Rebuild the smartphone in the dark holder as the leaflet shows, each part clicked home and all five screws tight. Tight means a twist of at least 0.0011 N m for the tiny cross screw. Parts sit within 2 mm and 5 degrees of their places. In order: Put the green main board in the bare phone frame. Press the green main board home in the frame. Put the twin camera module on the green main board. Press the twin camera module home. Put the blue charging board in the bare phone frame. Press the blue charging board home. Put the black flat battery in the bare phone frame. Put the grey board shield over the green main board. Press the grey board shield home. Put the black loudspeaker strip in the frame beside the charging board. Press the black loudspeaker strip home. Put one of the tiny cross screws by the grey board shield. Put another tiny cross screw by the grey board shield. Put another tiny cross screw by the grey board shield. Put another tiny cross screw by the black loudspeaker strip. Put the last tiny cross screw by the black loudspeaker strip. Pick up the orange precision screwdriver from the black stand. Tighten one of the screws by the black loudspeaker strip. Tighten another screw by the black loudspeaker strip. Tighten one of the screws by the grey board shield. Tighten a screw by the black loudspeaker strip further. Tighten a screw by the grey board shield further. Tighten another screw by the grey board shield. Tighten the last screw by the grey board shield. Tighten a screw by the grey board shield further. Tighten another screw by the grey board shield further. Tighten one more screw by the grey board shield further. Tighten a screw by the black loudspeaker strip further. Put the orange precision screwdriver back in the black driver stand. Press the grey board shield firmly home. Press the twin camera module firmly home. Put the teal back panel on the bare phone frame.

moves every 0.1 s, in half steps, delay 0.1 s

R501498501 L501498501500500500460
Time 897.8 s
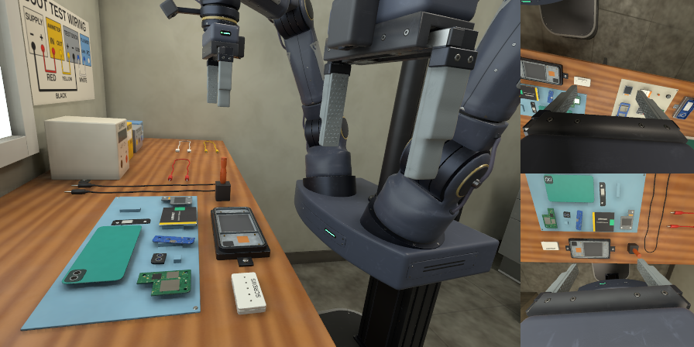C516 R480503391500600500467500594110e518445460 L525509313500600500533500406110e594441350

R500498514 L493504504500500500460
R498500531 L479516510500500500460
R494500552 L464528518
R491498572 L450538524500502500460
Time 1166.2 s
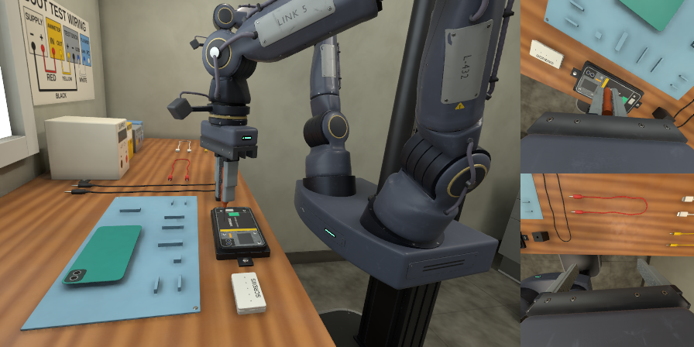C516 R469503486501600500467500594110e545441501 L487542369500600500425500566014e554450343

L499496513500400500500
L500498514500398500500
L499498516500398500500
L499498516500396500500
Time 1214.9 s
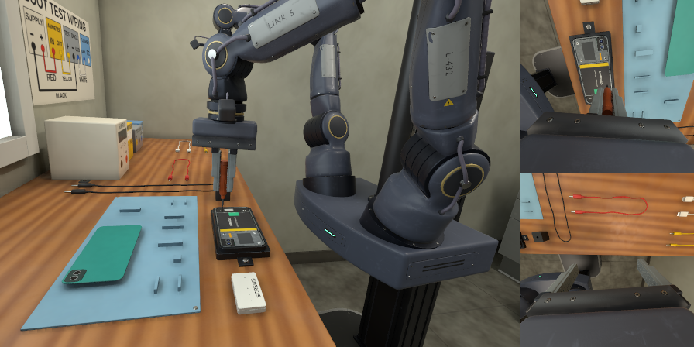C516 R469503486501600500467500594110e545441501 L486542377500600500402500478014e551449350

L507500479500396500500
L507500479500394500500
L505500480500396500500
L507502481500398500500
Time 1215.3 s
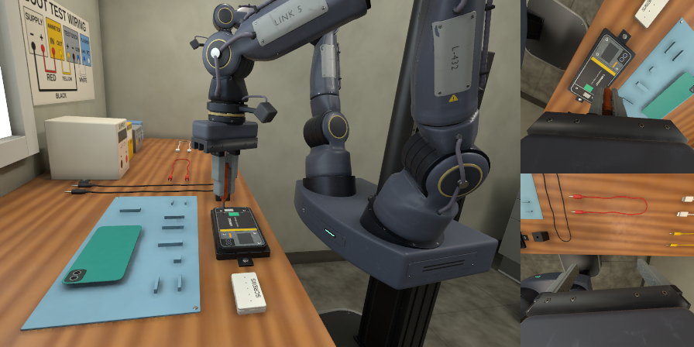C516 R469503486501600500467500594110e545441501 L487542373500600500442500418014e553447353

L507502479500396500500
L507502479500396500500
L507504479500398500500
L507504481499400501500
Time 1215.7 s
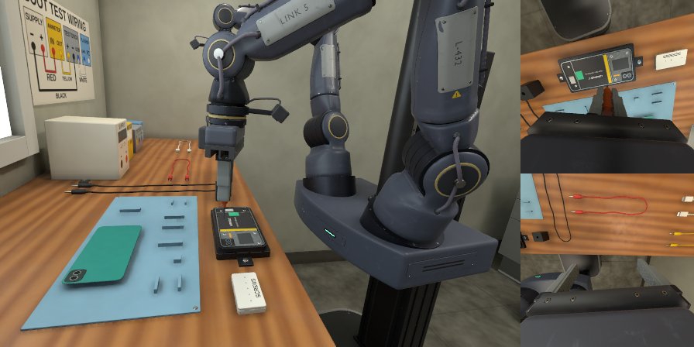C516 R469503486501600500467500594110e545441501 L487543369500600500512500401014e554445355

L505504483499408501500
L505506486500420500500
L505508489501440501500
L504508490500458500500
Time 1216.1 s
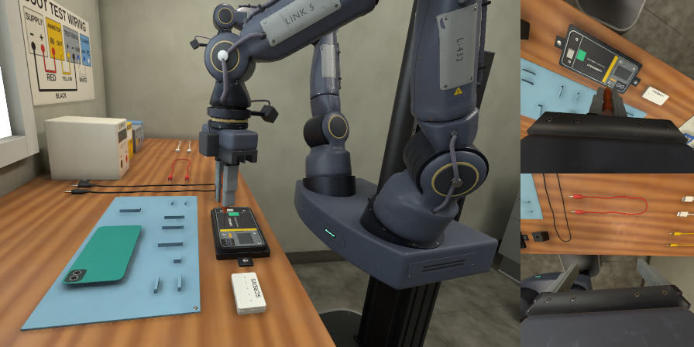C516 R469503486501600500467500594110e545441501 L488544365500600500567500426014e555445358

L501502496500478500500
L503500500
hold
hold
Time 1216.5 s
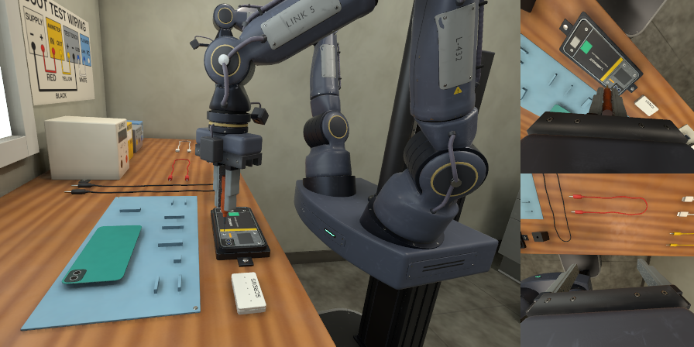C516 R469503486501600500467500594110e545441501 L489545365500600500577500436014e555445358

L501502499
L503504500500508500500
L503504500500550500500
L503502500500596500500
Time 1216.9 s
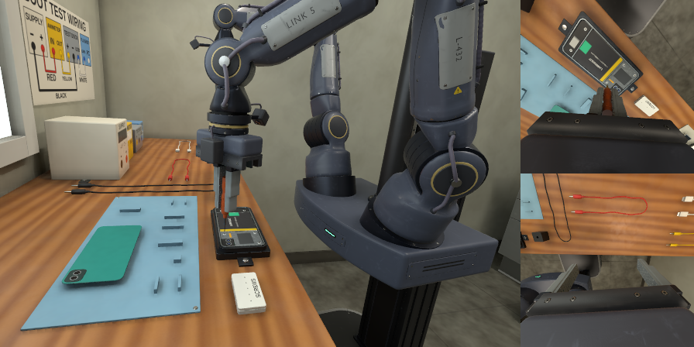C516 R469503486501600500467500594110e545441501 L489546365500600500574500432014e554445358

L501500499500622500500
L501498499500624500500
L501498499500626500500
L501500499500626500500
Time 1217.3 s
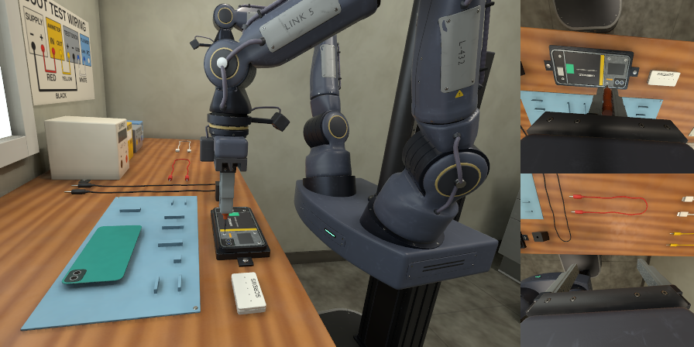C516 R469503486501600500467500594110e545441501 L489546364500600500499500400014e554447352

L503500500500626500500
L501500501500624500500
L501498501500628500500
L501498499500628500500
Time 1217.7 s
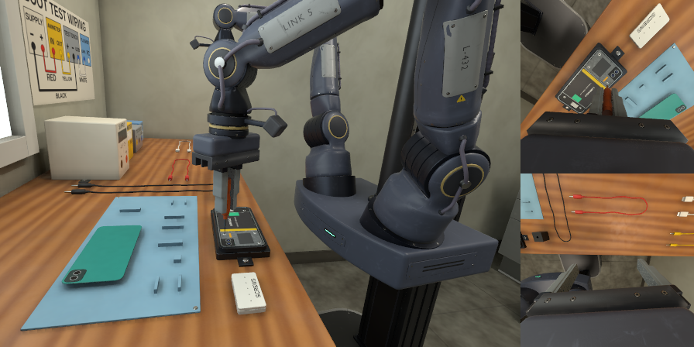C516 R469503486501600500467500594110e545441501 L488546365500600500422500437014e554449347

L501500499501628501500
L501500501501626501500
L501498501500628500500
L501498501500626500500e497518469
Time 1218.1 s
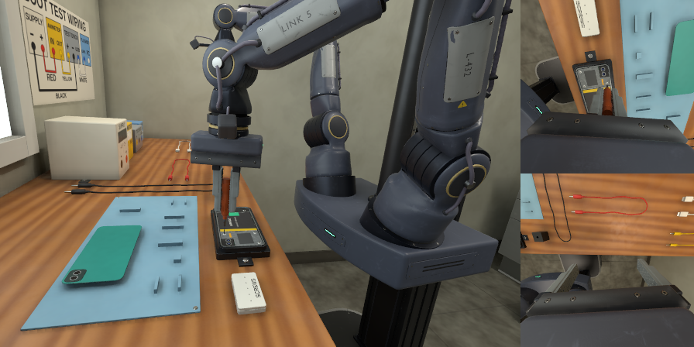C516 R469503486501600500467500594110e545441501 L488546365500600500402500522014e554451342

L501500499500628500500
L501500499500626500500
L501498501500626500500
L501498501500618500500
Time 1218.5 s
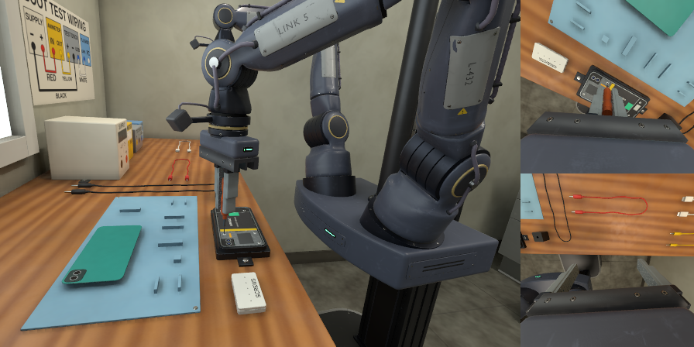C516 R469503486501600500467500594110e545441501 L488546364500600500456500590014e553455336

L501500501501576501500
L503500500501532501500
hold
hold
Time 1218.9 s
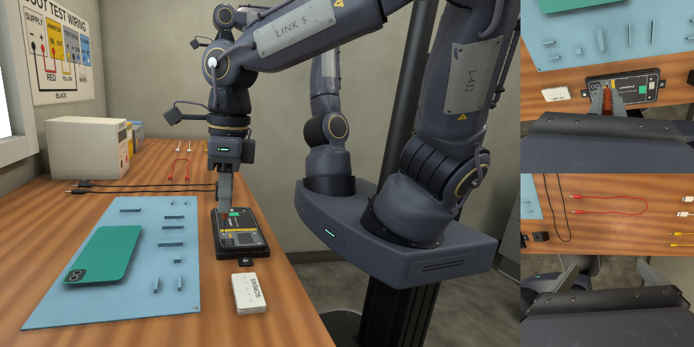C516 R469503486501600500467500594110e545441501 L488546365500600500500500600014e554456333

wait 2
L501496501
L501492501500492500500
L500492500500452500500
L501496499500406500500
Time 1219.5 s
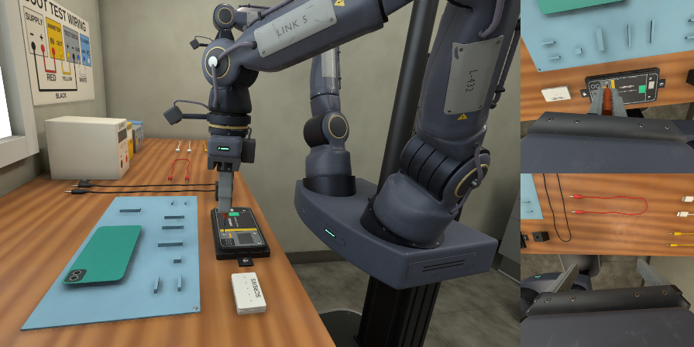C516 R469503486501600500467500594110e545441501 L488545365500600500495500600014e554456334

L501498499500380500500
L503498500500372500500
L501498499500376500500
L501498499500376500500
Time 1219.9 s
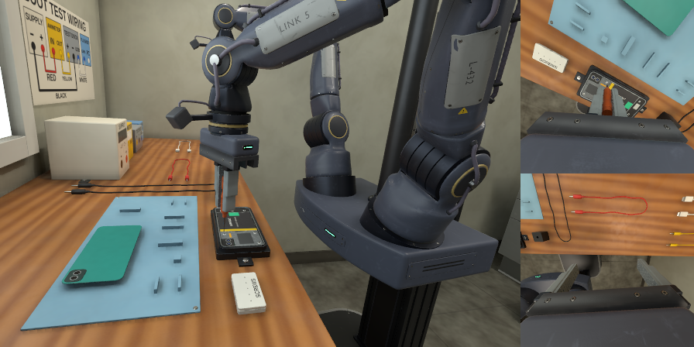C516 R469503486501600500467500594110e545441501 L488545365500600500422500563014e555452340

L501500499500374500500
L503500500500372500500
L503498500500374500500
L503498500500372500500
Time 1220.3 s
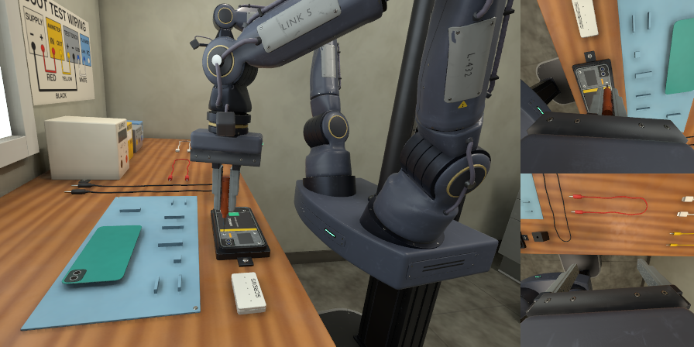C516 R469503486501600500467500594110e545441501 L488545364500600500402500480014e555449345

L503498500500374500500
L503498500500374500500
L503498500500376500500
L503500500500374500500
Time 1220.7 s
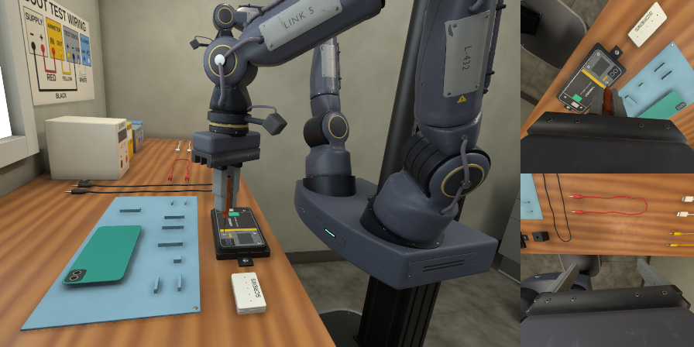C516 R469503486501600500467500594110e545441501 L488545364500600500454500411014e555447350

L503500500500372500500
L503498500500374500500
L503498500501372501500
L501498501501372501500
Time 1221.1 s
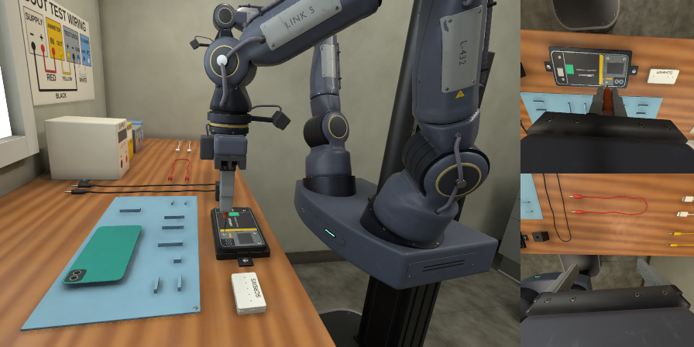C516 R469503486501600500467500594110e545441501 L489545364500600500540499408014e555445355

L501500501500372500500
L501498501500372500500
L503498500500372500500
L503498500501372501500
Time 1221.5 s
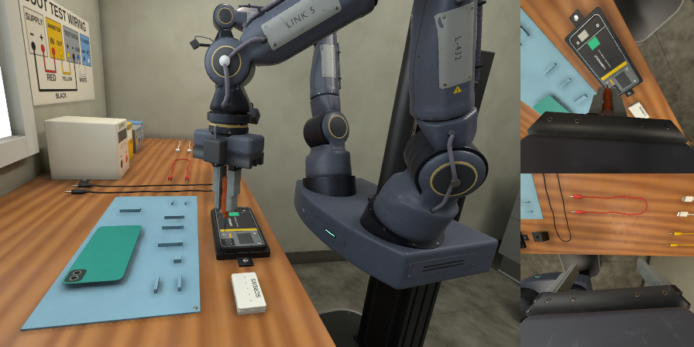C516 R469503486501600500467500594110e545441501 L488545365500600500596500474014e554444361

L503500500500372500500
L501500501500376500500
L500498500500374500500
L500498500500372500500
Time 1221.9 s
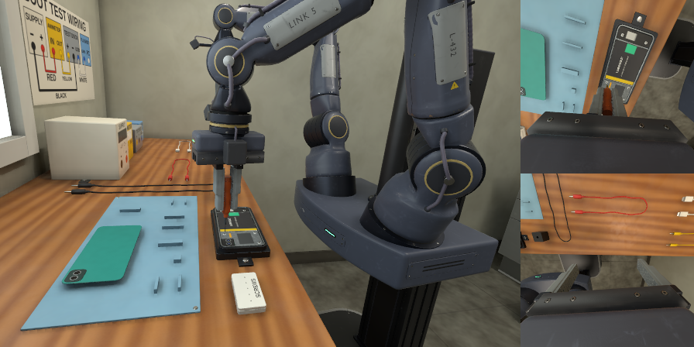C516 R469503486501600500467500594110e545441501 L489545365500600500581500559014e554443369

L501500499500374500500
L501502499499384501500
L501500499499424501500e492502540
L503498500500470500500
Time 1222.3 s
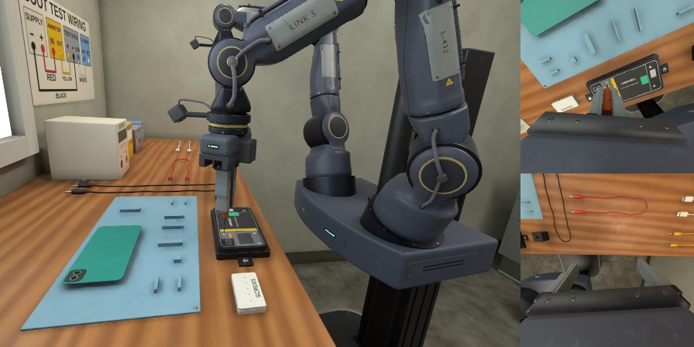C516 R469503486501600500467500594110e545441501 L488546365500600500509500600014e552443377

hold
hold
L501502499
L503502500500508500500e493502513
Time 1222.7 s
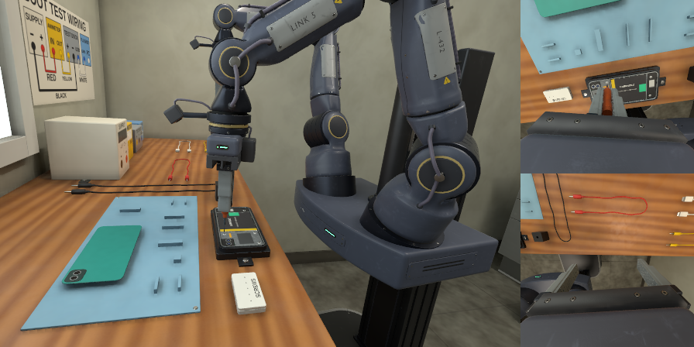C516 R469503486501600500467500594110e545441501 L488545365500600500503500600014e552443378

L503502500500550500500e497502503
L503500500500594500500
L503500500500620500500
L503500500500626500500
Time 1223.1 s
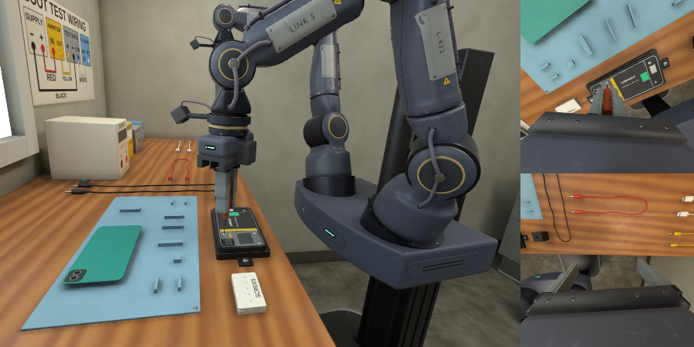C516 R469503486501600500467500594110e545441501 L488546365500600500555500583014e552443375

L503500500501624501500
L504498499501626501500
L504498499500626500500
L503500500500626500500
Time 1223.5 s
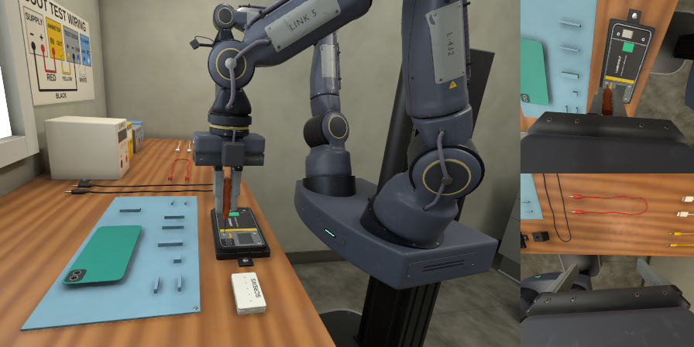C516 R469503486501600500467500594110e545441501 L489546365500600500600500510014e554443366

L503500500500626500500
L501498499500624500500
L501498499500624500500
L501500499500626500500
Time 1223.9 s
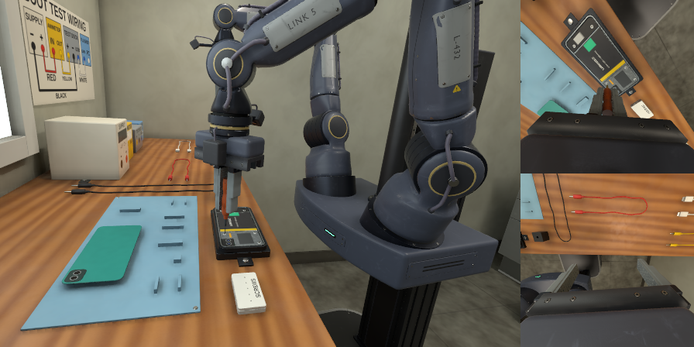C516 R469503486501600500467500594110e545441501 L489546365500600500570500429014e554444359

L501500499500626500500
L501498499500628500500
L501498499500624500500
L501500499500628500500
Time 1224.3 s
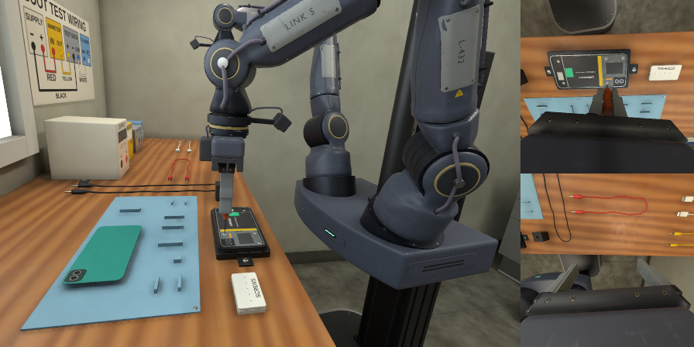C516 R469503486501600500467500594110e545441501 L489546364500600500487500401014e554446353

L500500500500624500500
L501498501500624500500
L501498501500626500500
L501498499501628501500
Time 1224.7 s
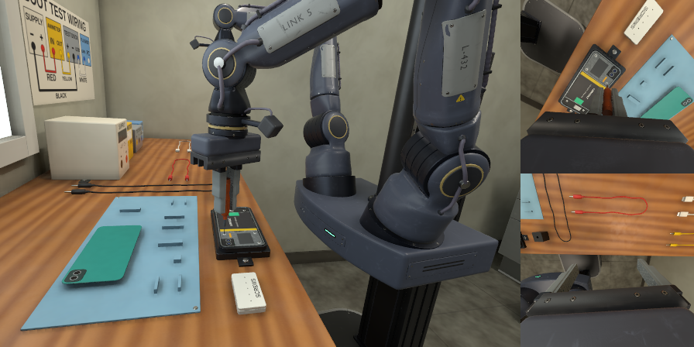C516 R469503486501600500467500594110e545441501 L488546364501600500415500447014e554448348

L500500500501628501500
L501500501500626503500
L501498501499624501500
L503498500500626500500
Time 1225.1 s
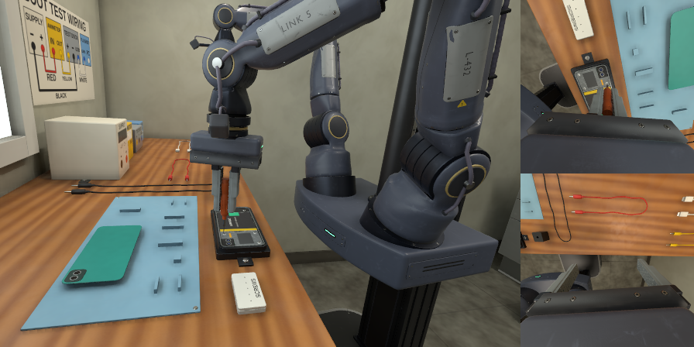C516 R469503486501600500467500594110e545441501 L488546364499600500406500533014e554450343

L501500501500626500500
L501500501500626500500
L501498501500628500500
L503498500500618500500e495520468
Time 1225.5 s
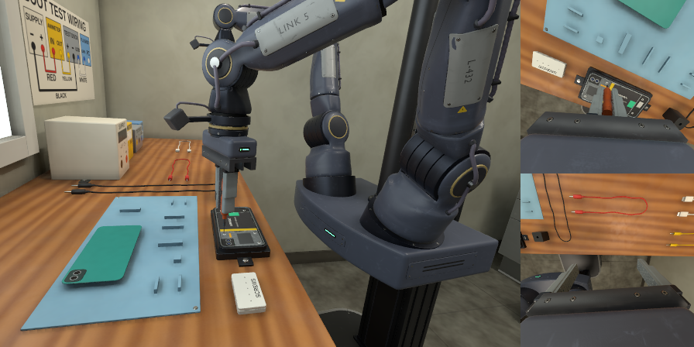C516 R469503486501600500467500594110e545441501 L488546365500600500468500595014e554454338

L503500500500574500500
L503500500500530500500
hold
hold
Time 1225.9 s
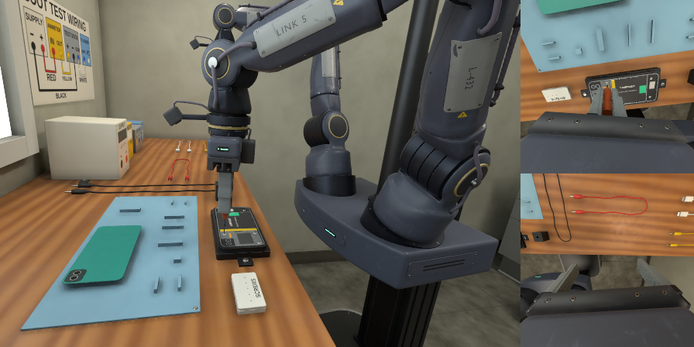C516 R469503486501600500467500594110e545441501 L488546365500600500500500600014e553455335

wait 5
L501496499
L501494499500492500500
L501494499500452500500
L503496500500406500500
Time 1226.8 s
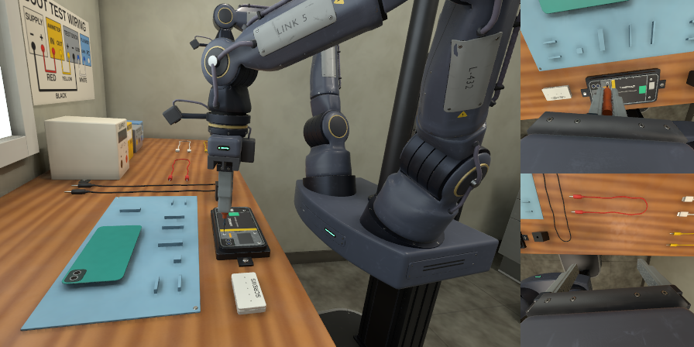C516 R469503486501600500467500594110e545441501 L488545365500600500487500599014e554455335

L503498500500380500500
L503498500500372500500
L501498499499374501500
L501498499499374501500
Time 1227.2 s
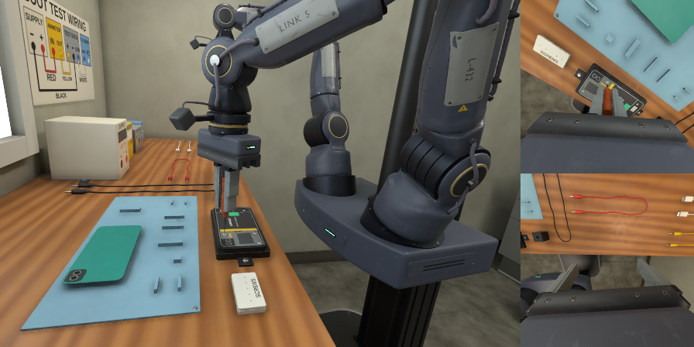C516 R469503486501600500467500594110e545441501 L488545364500600500416500554014e554451341

L503500500500376500500
L503500500500374500500
L503498500500374500500
L503498500500374500500
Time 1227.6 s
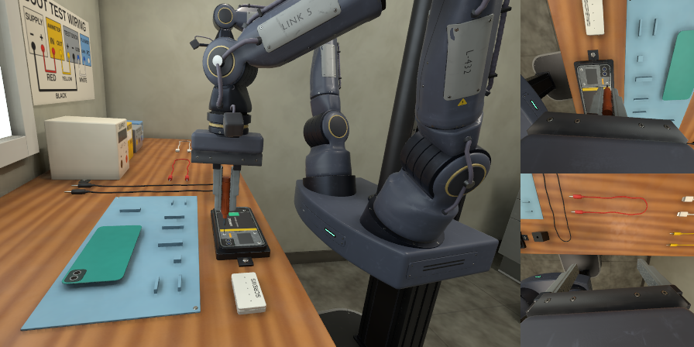C516 R469503486501600500467500594110e545441501 L488545364500600500405500469014e555449346

L503498500500374500500
L503498500500372500500
L501500501500376500500
L503500500500382500500
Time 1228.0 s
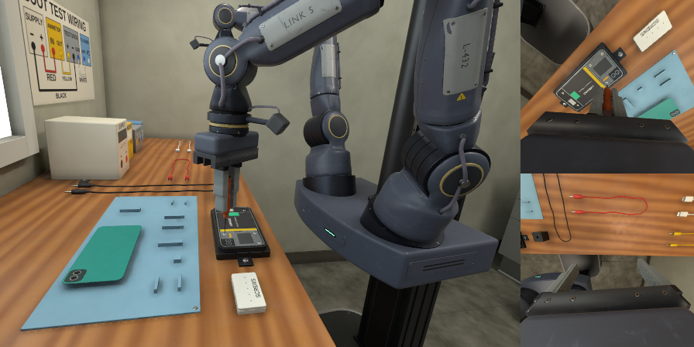C516 R469503486501600500467500594110e545441501 L489545364500600500465500406014e555447351

L503500500500424500500
L503500500501468501500
hold
hold
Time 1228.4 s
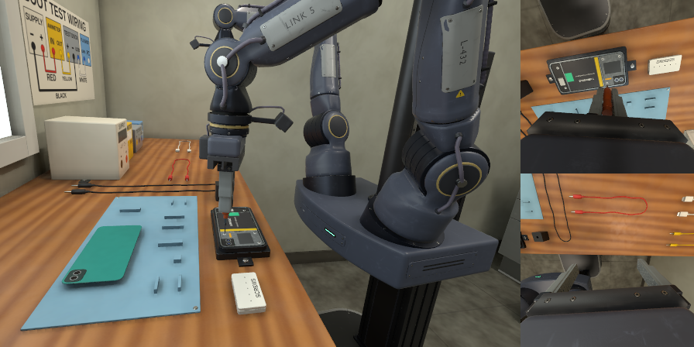C516 R469503486501600500467500594110e545441501 L489546364500600500498500400014e555446353

hold
L501500501500508500500
L500500500500550500500
L501500499499594501500
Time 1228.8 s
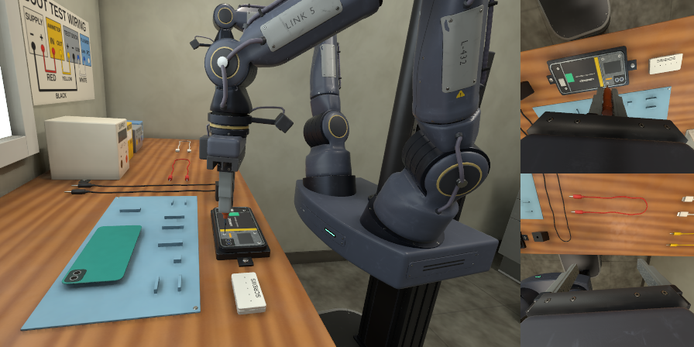C516 R469503486501600500467500594110e545441501 L488546365500600501485500401014e554446352

L501500499499620501500
L503500500500618500500
L501500499500574500500
L501498499500532500500
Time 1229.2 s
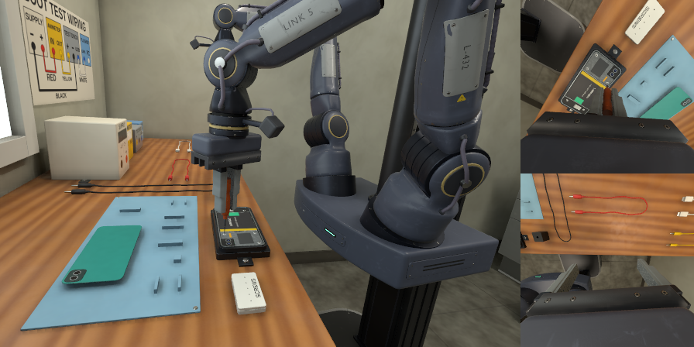C516 R469503486501600500467500594110e545441501 L488546364500600500422500437014e554448348

hold
hold
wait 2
L501500501500548500500
L501500501500598500500
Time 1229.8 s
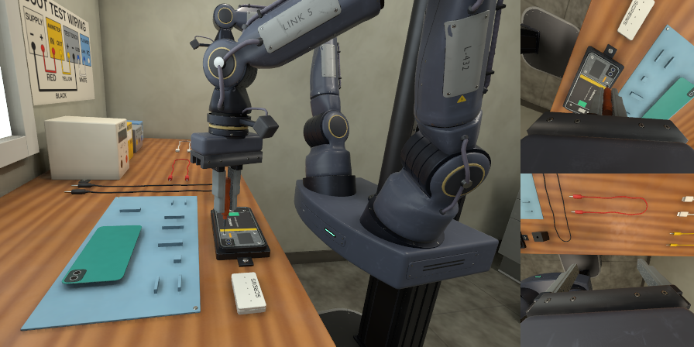C516 R469503486501600500467500594110e545441501 L488546364500600500420500441014e554448347

L501500499499624501500
L501498499499626501500
L503498500500626500500
L501500501500628500500
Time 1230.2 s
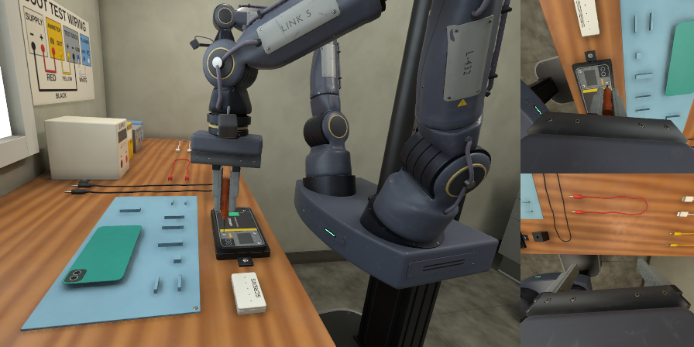C516 R469503486501600500467500594110e545441501 L488546365500600500403500523014e554451342

L501500501500626500500
L503498500500626500500
L501498499500626500500
L500500500500618500500
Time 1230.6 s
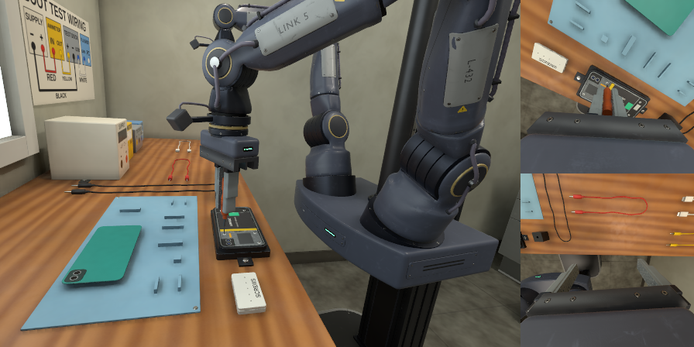C516 R469503486501600500467500594110e545441501 L488546365500600500457500590014e554454337

L501500501500574500500
L501498501501530501500
hold
L501498501500500500500
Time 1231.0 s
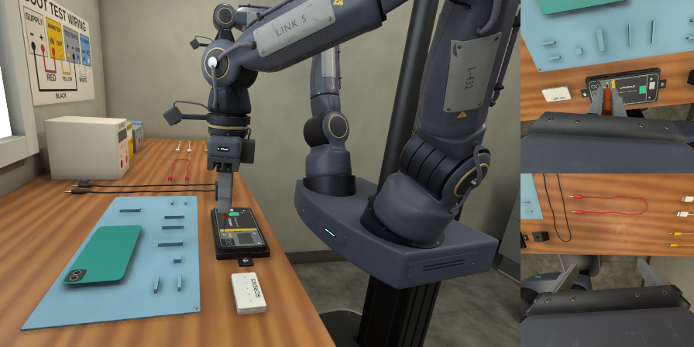C516 R469503486501600500467500594110e545441501 L488546365500600500500500600014e554455335

hold
hold
L503492500
L503484500500496500500
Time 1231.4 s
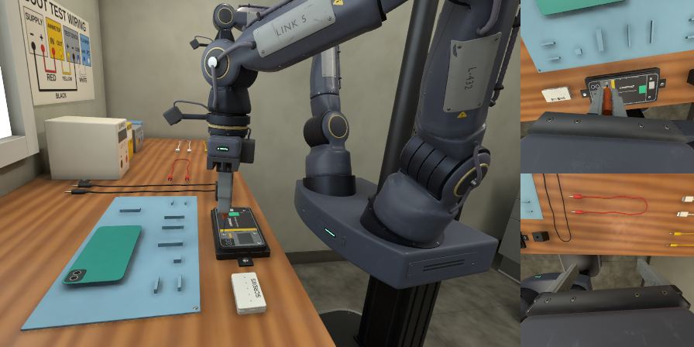C516 R469503486501600500467500594110e545441501 L488546365500600500500500600014e553455335

L506480500500472500500
L507484501500444500500
L508490500500420500500
L510494501500404500500
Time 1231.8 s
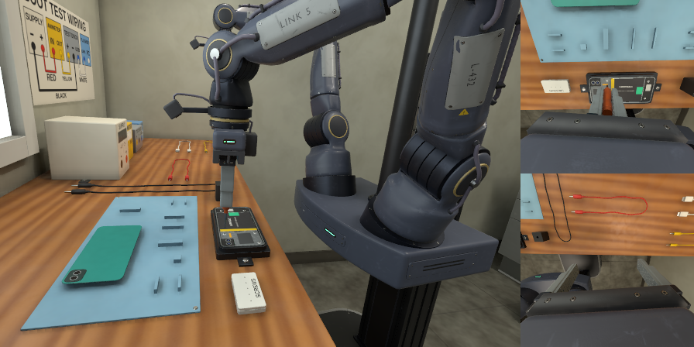C516 R469503486501600500467500594110e545441501 L489543365500600500474500597014e556453337

L510494501500398500500
L509496503500396500500
L509496503500396500500
L511498503500396500500
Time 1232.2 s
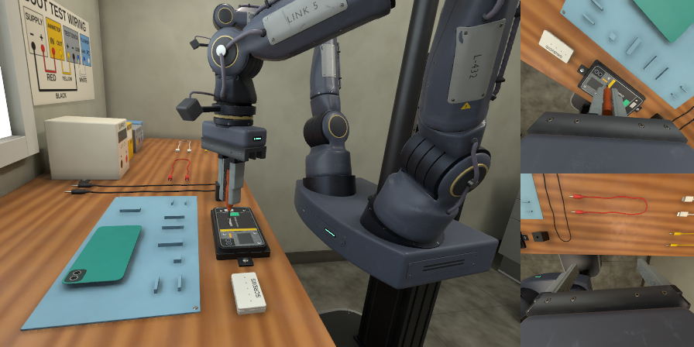C516 R469503486501600500467500594110e545441501 L490542365500600500417500555014e557450342

L511496503500396500500
L510496501500394500500
L510498501500396500500
L510498501500396500500
